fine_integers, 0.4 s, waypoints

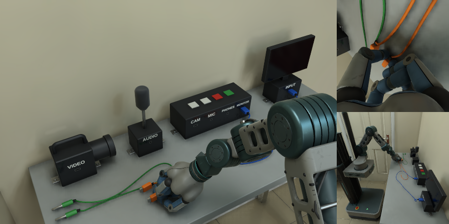R 476 288 10, 37 51 -77, -93 19 -32, 5, tips 0 -24 160, -16 0 129, 0 0 148, 22 0 96. Base. Camera -98 526 785, 72 -34 -60, -44 -90 -2
47582,28779,1016,-16596,18209,1802,456,0,-2378,15959,-1555,0,12882,0,-22,14844,2240,0,9648,0,0,0

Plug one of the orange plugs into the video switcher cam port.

47398,28855,754,-16631,18265,1881,0,0,753,14496,-1777,0,12738,0,-1543,13631,2341,0,9828,-7,0,4
